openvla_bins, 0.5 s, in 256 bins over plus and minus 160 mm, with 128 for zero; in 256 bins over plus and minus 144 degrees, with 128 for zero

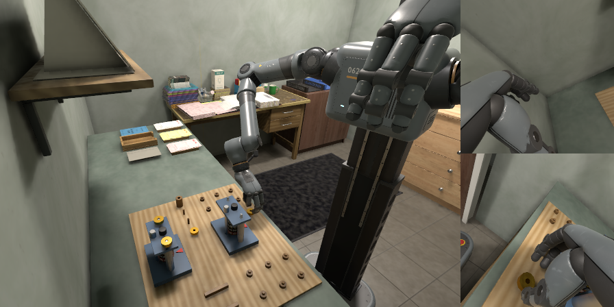R 82 191 940, -1 88 48, 47 42 -77, 41, tips 17 18 123, 26 76 124, 6 75 125, -13 40 67. L 191 -63 303, -1 88 48, 76 -31 58, 96, tips 17 13 122, 29 -106 123, 6 -107 125, -18 -107 121. Base. Camera 674, 1 -88 -48

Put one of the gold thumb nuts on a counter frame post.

126 146 138 128 128 128 70 128 134 128 127 122 128 128 120 128 128 128 128 128 128 128 128 128 128 255 128 128 128 128 128 128 128 128 128 128 128 128 128 128 128
